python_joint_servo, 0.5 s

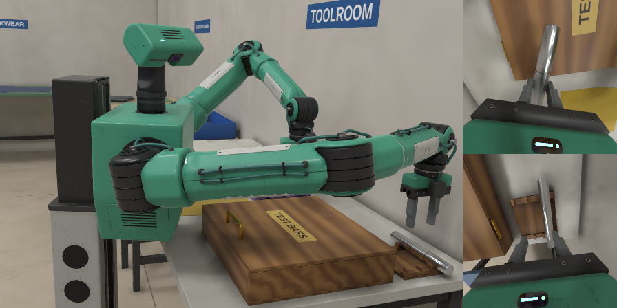R joints 101 16 -98 62 101 -90 117, 732 -90 971, 0 0 -100, 95 32 0, 52. L joints 135 36 -126 122 -61 68 -22, 461 152 995, 0 -1 -100, -100 1 0, 28. Torso joints 544. Base. Camera 245 -1106 1378, 1 97 -24, 100 0 4
right.servo_j([1.761, 0.278, -1.708, 1.086, 1.767, -1.578, 2.042])
right.gripper.move(0.052)
left.servo_j([2.362, 0.622, -2.199, 2.128, -1.072, 1.182, -0.379])
left.gripper.move(0.028)
torso.move(0.544)
base.move(0.000, 0.000, 0.000)

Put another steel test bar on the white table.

right.servo_j([1.723, 0.207, -1.710, 0.984, 1.746, -1.556, 2.011])
left.servo_j([2.366, 0.623, -2.195, 2.127, -1.067, 1.186, -0.380])
left.gripper.move(0.018)
